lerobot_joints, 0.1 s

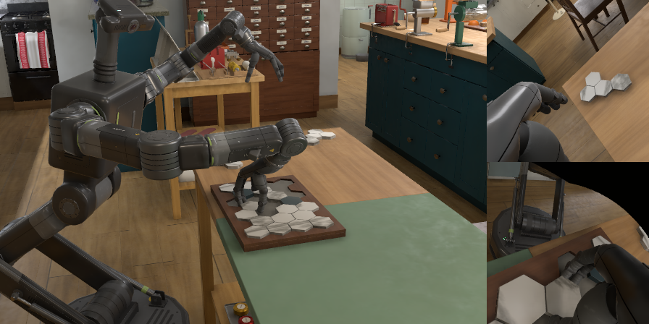R joints 101 28 -87 59 120 -110 -108, 535 -185 29, -3 -8 -100, -84 54 -1, 46, tips 15 17 125, 24 78 125, 6 78 125, -10 42 56, -22 42 51. L joints 128 88 -81 107 81 -92 31, 439 484 213, 0 -1 -100, -96 -26 0, 96, tips 15 12 123, 21 -106 124, 4 -106 125, -13 -107 122, -28 -104 102. Torso joints 155. Base. Camera 835 -1503 640, -22 91 -34, 97 22 -3
{"right_j1.pos": 100.7, "right_j2.pos": 27.6, "right_j3.pos": -86.8, "right_j4.pos": 59.4, "right_j5.pos": 120.1, "right_j6.pos": -109.8, "right_j7.pos": -107.8, "right_grip.pos": 48, "right_thumb_x.pos": 15.0, "right_thumb_y.pos": 16.7, "right_thumb_z.pos": 124.5, "right_index_x.pos": 24.0, "right_index_y.pos": 77.8, "right_index_z.pos": 125.4, "right_middle_x.pos": 6.3, "right_middle_y.pos": 77.9, "right_middle_z.pos": 124.7, "right_ring_x.pos": -10.1, "right_ring_y.pos": 42.5, "right_ring_z.pos": 55.9, "right_little_x.pos": -22.0, "right_little_y.pos": 42.0, "right_little_z.pos": 50.8, "left_j1.pos": 128.3, "left_j2.pos": 88.2, "left_j3.pos": -80.8, "left_j4.pos": 107.1, "left_j5.pos": 81.2, "left_j6.pos": -92.5, "left_j7.pos": 31.3, "left_grip.pos": 100, "left_thumb_x.pos": 15.0, "left_thumb_y.pos": 12.0, "left_thumb_z.pos": 123.1, "left_index_x.pos": 21.1, "left_index_y.pos": -105.7, "left_index_z.pos": 124.2, "left_middle_x.pos": 4.0, "left_middle_y.pos": -106.2, "left_middle_z.pos": 125.3, "left_ring_x.pos": -12.5, "left_ring_y.pos": -106.9, "left_ring_z.pos": 121.5, "left_little_x.pos": -28.1, "left_little_y.pos": -104.4, "left_little_z.pos": 102.2, "t1.pos": 154.8, "forward.pos": 0.0, "left.pos": 0.0, "turn_left.pos": 0.0}

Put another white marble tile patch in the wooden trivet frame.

{"right_j1.pos": 100.6, "right_j2.pos": 27.5, "right_j3.pos": -86.9, "right_j4.pos": 59.4, "right_j5.pos": 119.8, "right_j6.pos": -109.7, "right_j7.pos": -107.8, "right_grip.pos": 34, "right_thumb_x.pos": 15.0, "right_thumb_y.pos": 20.6, "right_thumb_z.pos": 124.0, "right_index_x.pos": 23.4, "right_index_y.pos": 76.4, "right_index_z.pos": 125.4, "right_middle_x.pos": 6.3, "right_middle_y.pos": 76.4, "right_middle_z.pos": 124.7, "right_ring_x.pos": -10.6, "right_ring_y.pos": 42.0, "right_ring_z.pos": 56.5, "right_little_x.pos": -21.6, "right_little_y.pos": 42.0, "right_little_z.pos": 50.7, "left_j1.pos": 128.3, "left_j2.pos": 88.1, "left_j3.pos": -80.8, "left_j4.pos": 107.1, "left_j5.pos": 81.2, "left_j6.pos": -92.5, "left_j7.pos": 31.3, "left_grip.pos": 100, "left_thumb_x.pos": 15.0, "left_thumb_y.pos": 12.0, "left_thumb_z.pos": 123.1, "left_index_x.pos": 21.1, "left_index_y.pos": -105.7, "left_index_z.pos": 124.2, "left_middle_x.pos": 4.0, "left_middle_y.pos": -106.2, "left_middle_z.pos": 125.3, "left_ring_x.pos": -12.5, "left_ring_y.pos": -106.9, "left_ring_z.pos": 121.5, "left_little_x.pos": -28.1, "left_little_y.pos": -104.4, "left_little_z.pos": 102.2, "t1.pos": 154.7, "forward.pos": 0.0, "left.pos": 0.0, "turn_left.pos": 0.0}
